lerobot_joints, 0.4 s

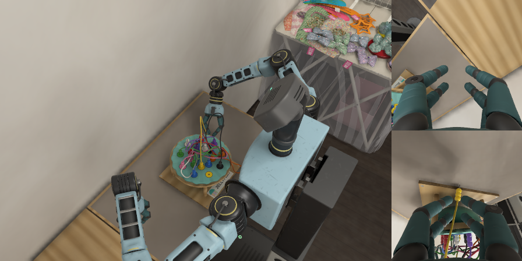R joints 84 54 -118 83 -42 63 -16, 422 -213 76, -29 60 -75, -93 -37 6, 14, tips 19 -15 131, 19 15 131, -19 15 131, -19 -15 131. L joints 76 88 -74 128 -89 92 87, 363 337 230, 0 0 -100, 68 73 0, 30, tips 18 23 131, 19 -23 131, -19 -23 131, -19 23 131. Torso joints 754. Base. Camera -99 628 1360, 36 -50 -79, -81 -59 0
{"right_j1.pos": 83.6, "right_j2.pos": 54.4, "right_j3.pos": -117.9, "right_j4.pos": 82.8, "right_j5.pos": -42.2, "right_j6.pos": 63.3, "right_j7.pos": -16.3, "right_grip.pos": 12, "right_thumb_x.pos": 18.6, "right_thumb_y.pos": -14.7, "right_thumb_z.pos": 131.3, "right_index_x.pos": 18.6, "right_index_y.pos": 15.1, "right_index_z.pos": 131.1, "right_middle_x.pos": -18.6, "right_middle_y.pos": 15.3, "right_middle_z.pos": 130.9, "right_ring_x.pos": -18.6, "right_ring_y.pos": -15.4, "right_ring_z.pos": 131.2, "left_j1.pos": 76.2, "left_j2.pos": 87.9, "left_j3.pos": -74.1, "left_j4.pos": 127.7, "left_j5.pos": -89.2, "left_j6.pos": 91.9, "left_j7.pos": 86.8, "left_grip.pos": 26, "left_thumb_x.pos": 18.3, "left_thumb_y.pos": 22.8, "left_thumb_z.pos": 131.0, "left_index_x.pos": 18.6, "left_index_y.pos": -22.9, "left_index_z.pos": 130.9, "left_middle_x.pos": -18.6, "left_middle_y.pos": -23.3, "left_middle_z.pos": 130.8, "left_ring_x.pos": -18.6, "left_ring_y.pos": 23.2, "left_ring_z.pos": 131.4, "t1.pos": 754.0, "forward.pos": 0.0, "left.pos": 0.0, "turn_left.pos": 0.0}

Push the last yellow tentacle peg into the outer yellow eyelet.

{"right_j1.pos": 81.0, "right_j2.pos": 53.7, "right_j3.pos": -117.8, "right_j4.pos": 82.5, "right_j5.pos": -41.8, "right_j6.pos": 60.0, "right_j7.pos": -16.9, "right_grip.pos": 12, "right_thumb_x.pos": 18.6, "right_thumb_y.pos": -14.9, "right_thumb_z.pos": 131.3, "right_index_x.pos": 18.6, "right_index_y.pos": 15.0, "right_index_z.pos": 131.5, "right_middle_x.pos": -18.6, "right_middle_y.pos": 15.8, "right_middle_z.pos": 130.8, "right_ring_x.pos": -18.6, "right_ring_y.pos": -15.3, "right_ring_z.pos": 131.3, "left_j1.pos": 76.2, "left_j2.pos": 87.8, "left_j3.pos": -74.1, "left_j4.pos": 127.7, "left_j5.pos": -89.2, "left_j6.pos": 91.9, "left_j7.pos": 86.8, "left_grip.pos": 27, "left_thumb_x.pos": 18.3, "left_thumb_y.pos": 22.9, "left_thumb_z.pos": 131.0, "left_index_x.pos": 18.6, "left_index_y.pos": -23.1, "left_index_z.pos": 130.9, "left_middle_x.pos": -18.6, "left_middle_y.pos": -23.4, "left_middle_z.pos": 130.7, "left_ring_x.pos": -18.6, "left_ring_y.pos": 23.3, "left_ring_z.pos": 131.3, "t1.pos": 754.0, "forward.pos": 0.0, "left.pos": -0.1, "turn_left.pos": 0.0}
